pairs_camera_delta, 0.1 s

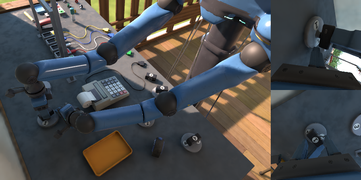R -381 85 837, -9 63 77, -40 -74 55, 54. L -343 94 892, -71 -14 69, -31 -82 -49, 0. Base. Camera 1678, 9 -62 -78

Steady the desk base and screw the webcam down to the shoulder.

R: position x=-3 y=+12 z=+15 rotation rx=+0.6 ry=-1.0 rz=-1.7 grip=-40 | L: position x=-1 y=+6 z=+9 rotation rx=-0.2 ry=+1.0 rz=-0.8 grip=+1 | base forward=+0 left=+0 turn_left=+0.0
